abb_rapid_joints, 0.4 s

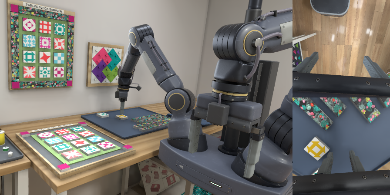R joints 68 22 -41 93 25 53 -76, 4 -644 72, 0 0 -100, 64 77 0, 39. L joints -16 15 1 100 -20 72 25, 415 162 229, 0 0 -100, 0 100 0, 110. Torso joints 503. Base. Camera 829 351 421, -70 -69 -19, -71 70 9
T_ROB_R: MoveAbsJ [67.5,22.4,-40.9,92.5,24.7,52.5,-76.2], vmax, fine, tool0;
T_ROB_R: g_MoveTo 39.0;
T_ROB_L: MoveAbsJ [-16.2,15.3,1.3,100.1,-20.4,72.1,25.1], vmax, fine, tool0;
T_ROB_L: g_MoveTo 110.0;
Set_torso [502.6];
Set_base [0.0,0.0,0.0];

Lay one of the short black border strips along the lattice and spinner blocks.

T_ROB_R: MoveAbsJ [84.8,24.2,-35.3,90.2,28.2,53.8,-108.2], vmax, fine, tool0;
